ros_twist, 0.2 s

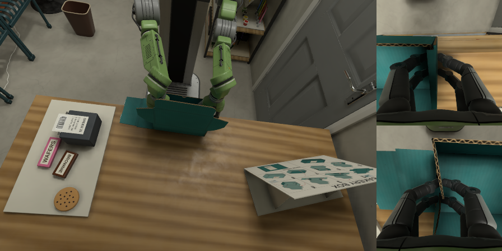R 573 -66 846, -8 0 -100, -2 100 0, 0, tips 19 -3 144, 18 12 144, -18 6 139, -18 -8 139. L 563 165 846, 0 0 -100, 6 100 0, 12, tips 18 2 146, 18 -26 146, -18 -25 146, -18 3 145. Base. Camera 1019 -13 1637, -44 10 -89, -5 99 13

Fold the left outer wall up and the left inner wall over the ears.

right_twist: {linear: {x: 0.000, y: 0.000, z: 0.000}, angular: {x: 0.00, y: 0.00, z: 0.00}}
right_gripper: {position: 0.000}
right_thumb: {thumb_x: 0.000, thumb_y: 0.000, thumb_z: 0.000}
right_index: {index_x: 0.000, index_y: 0.000, index_z: 0.000}
right_middle: {middle_x: 0.000, middle_y: 0.000, middle_z: 0.000}
right_ring: {ring_x: 0.000, ring_y: 0.000, ring_z: 0.000}
left_twist: {linear: {x: 0.003, y: 0.001, z: -0.003}, angular: {x: 0.00, y: 0.00, z: 0.00}}
left_gripper: {position: 0.009}
left_thumb: {thumb_x: 0.000, thumb_y: 0.007, thumb_z: 0.003}
left_index: {index_x: 0.000, index_y: 0.000, index_z: 0.000}
left_middle: {middle_x: 0.000, middle_y: 0.000, middle_z: 0.000}
left_ring: {ring_x: 0.000, ring_y: 0.000, ring_z: 0.000}
cmd_vel: {linear: {x: 0.000, y: 0.000}, angular: {z: 0.00}}
